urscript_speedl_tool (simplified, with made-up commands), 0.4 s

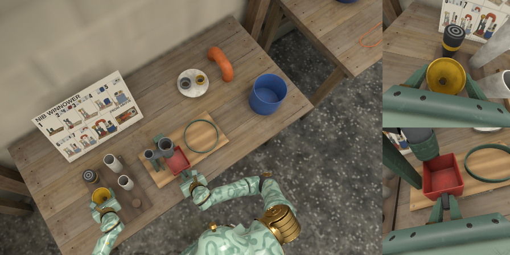R -26 1430 282, -39 68 62, 85 1 52, 15. L -392 1416 179, -43 64 64, 83 0 56, 83. Base. Camera 1495, 0 94 33, 100 0 0

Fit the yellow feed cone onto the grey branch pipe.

right: speedl(in_tool([0.013, -0.026, 0.033, 0.08, -0.01, -0.07]), a=5)
right: rq_move(254)
left: speedl(in_tool([0.000, 0.000, 0.000, 0.00, 0.00, 0.00]), a=5)
left: rq_move(97)
set_base([0.000, 0.000, 0.000])
